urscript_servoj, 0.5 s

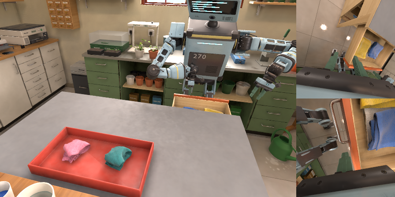R joints 73 28 -104 140 39 -98 23, 193 -88 774, 6 1 -100, 100 0 6, 0. L joints 123 93 -119 133 -92 58 -133, 335 339 884, 13 -35 -93, 16 -92 36, 46. Torso joints 436. Base. Camera 1543 -146 1476, -85 -18 -50, -22 98 2
servoj([1.2672, 0.4836, -1.8121, 2.4356, 0.6755, -1.7163, 0.3989]) # right
rq_move(255) # right
servoj([2.1423, 1.6193, -2.0717, 2.3138, -1.5999, 1.0046, -2.3199]) # left
rq_move(149) # left
set_torso([0.436])
set_base([0.000, 0.000, 0.0000])

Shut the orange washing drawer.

servoj([1.2058, 0.4410, -1.9743, 2.3929, 0.3439, -1.7656, 0.4661]) # right
